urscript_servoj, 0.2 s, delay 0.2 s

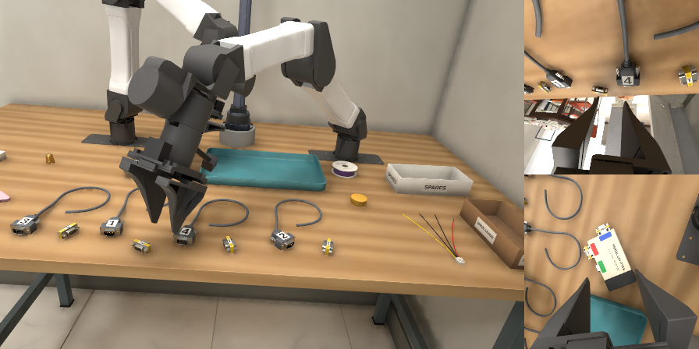R joints 68 4 117 71 107 -45, 209 -141 79, 21 -29 -94, -90 -44 -6, 75. L joints 42 54 46 48 95 12, 496 -83 46, 46 -29 -84, 49 87 -3, 40. Camera 988 41 375, -90 4 -43, 0 100 8
servoj([1.1943, 0.0630, 2.0409, 1.2384, 1.8731, -0.7913]) # right
rq_move(0) # right
servoj([0.7328, 0.9489, 0.7942, 0.8349, 1.6626, 0.2028]) # left
rq_move(119) # left

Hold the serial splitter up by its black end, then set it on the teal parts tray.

servoj([1.3170, 0.0962, 2.0987, 1.1722, 1.8832, -0.8608]) # right
servoj([0.7611, 1.0389, 0.6737, 0.8350, 1.6744, 0.1911]) # left
